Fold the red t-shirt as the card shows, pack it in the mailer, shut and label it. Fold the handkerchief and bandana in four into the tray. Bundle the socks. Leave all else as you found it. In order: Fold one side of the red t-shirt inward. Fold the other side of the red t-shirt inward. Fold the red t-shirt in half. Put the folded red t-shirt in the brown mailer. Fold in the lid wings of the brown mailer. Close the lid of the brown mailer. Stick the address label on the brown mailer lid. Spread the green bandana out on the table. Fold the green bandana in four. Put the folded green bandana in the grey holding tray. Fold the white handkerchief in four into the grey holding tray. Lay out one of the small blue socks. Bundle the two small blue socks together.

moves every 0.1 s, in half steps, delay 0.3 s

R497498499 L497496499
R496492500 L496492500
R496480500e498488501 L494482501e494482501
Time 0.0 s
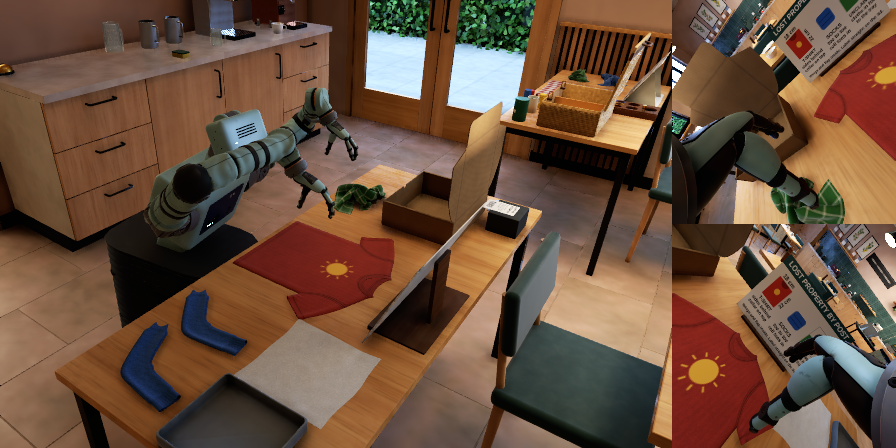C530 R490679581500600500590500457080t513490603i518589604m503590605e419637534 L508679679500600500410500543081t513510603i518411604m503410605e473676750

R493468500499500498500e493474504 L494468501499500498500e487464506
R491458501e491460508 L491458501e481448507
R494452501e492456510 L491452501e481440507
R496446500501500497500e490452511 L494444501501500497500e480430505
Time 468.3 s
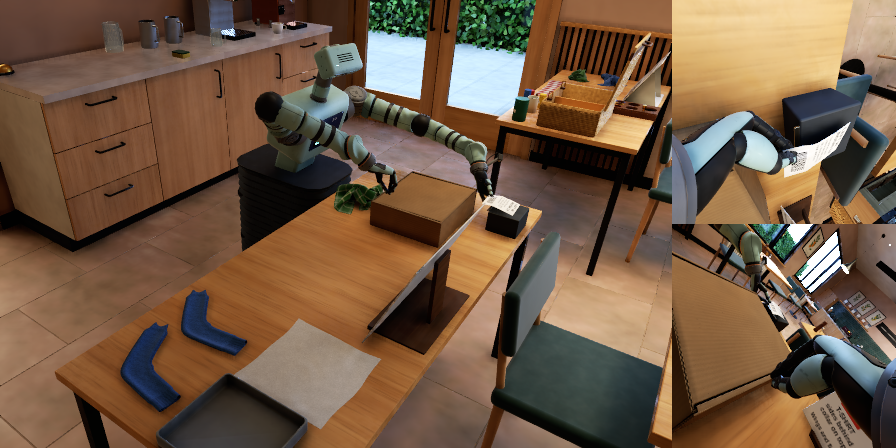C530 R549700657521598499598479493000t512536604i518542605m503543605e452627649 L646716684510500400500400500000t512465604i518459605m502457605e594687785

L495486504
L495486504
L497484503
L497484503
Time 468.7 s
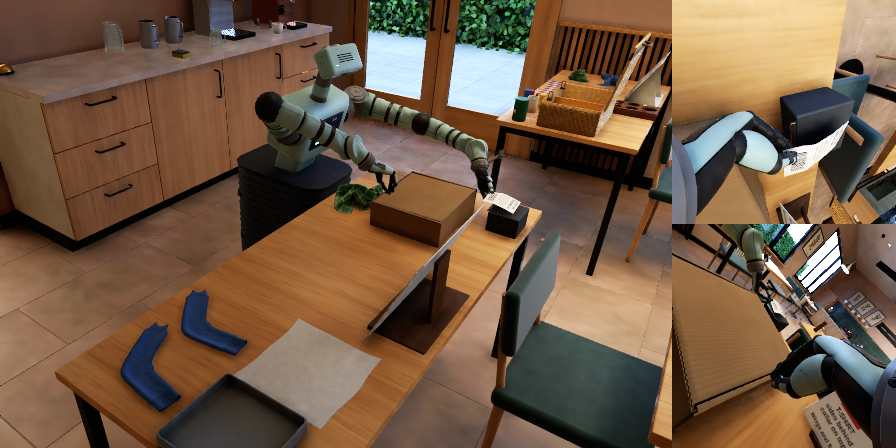C530 R549700657521598499598479493000t512536604i518542605m503543605e452627649 L646714684510500400500400500000t512465604i518459605m502457605e594685785

L495486504
L495486504
L497484503
L497484503
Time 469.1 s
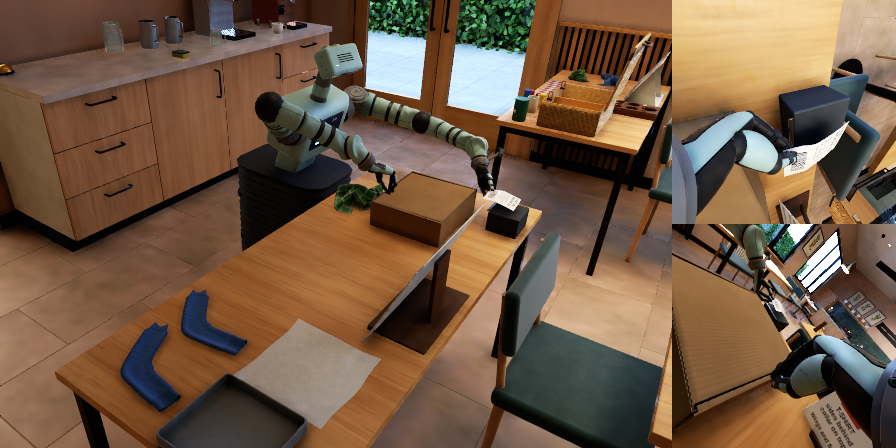C530 R549700657521598499598479493000t512536604i518542605m503543605e452627649 L646711684510500400500400500000t512465604i518459605m502457605e595684786

L495486504
L495486504
Ri500498499 L495484504
L495484504
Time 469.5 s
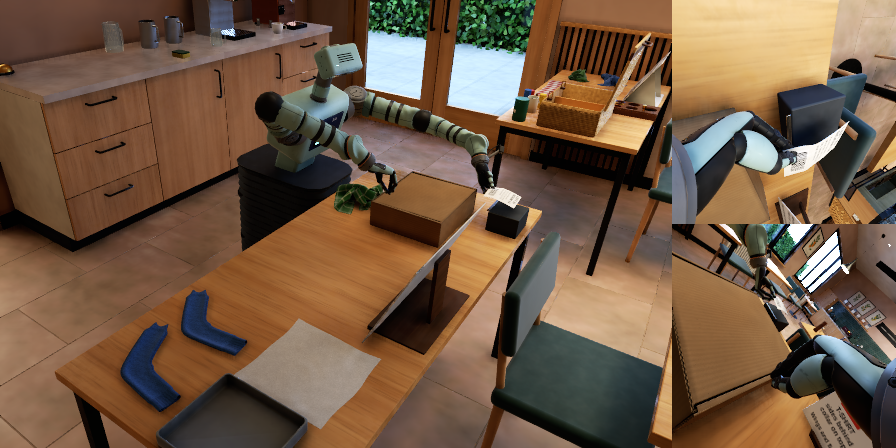C530 R549700657521598499598479493000t512536604i518542605m503543605e452627649 L646709684510500400500400500000t512465604i518459605m502457605e595683786

L495486504
L497486503
L497484503
L495484504
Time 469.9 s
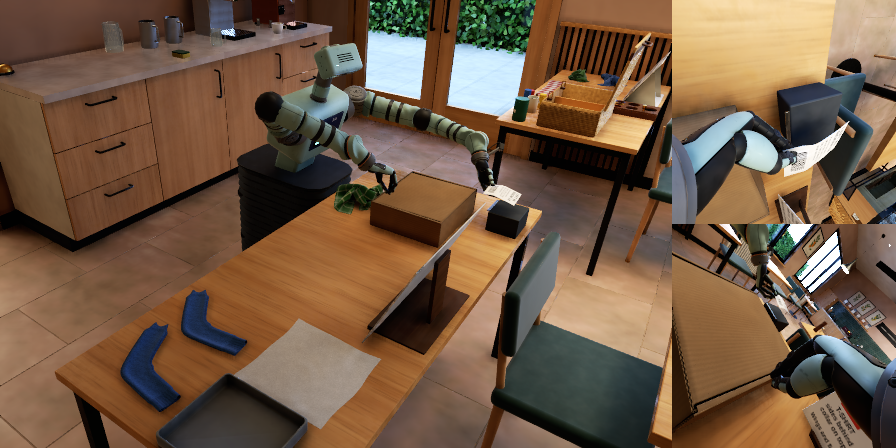C530 R549700657521598499598479493000t512536604i519542605m503543605e452627649 L645707684510500400500400500000t512465604i518459605m502457605e596681787

L497486505
L495486504
L494486502
L497492503
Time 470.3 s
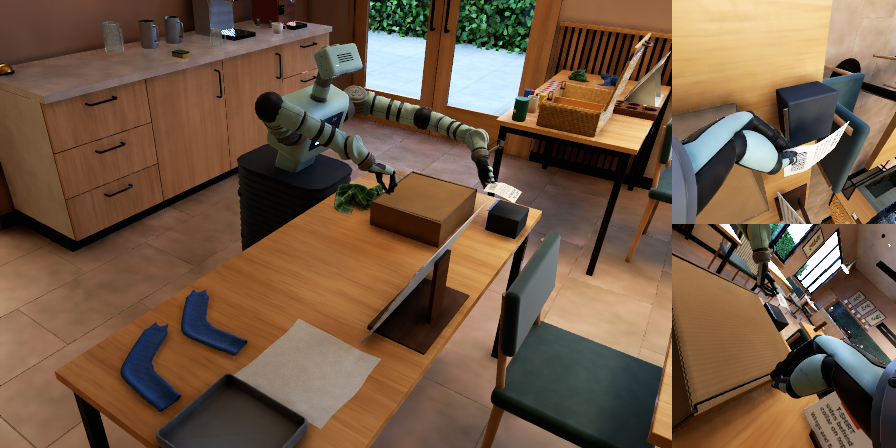C530 R549700657521598499598479493000t512536604i519542605m503543605e452627649 L645704684510500400500400500000t512465604i518459605m502457605e596680788

Ri499497499
hold
hold
L481486506497500505500
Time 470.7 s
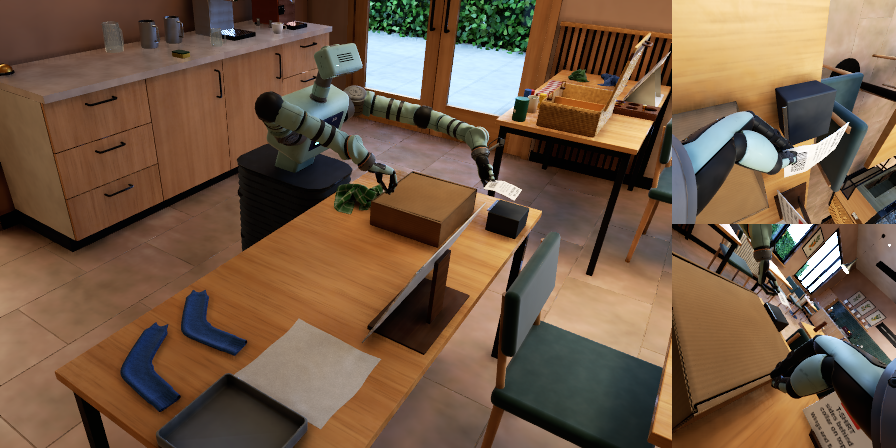C530 R549700657521598499598479493000t512536604i519543605m503543605e452627649 L645703684510500400500400500000t512465604i518459605m502457605e596680788

L463478509493500514500t504470482
L444472512490500519500
L427468513493500522500
L411472513501500523500
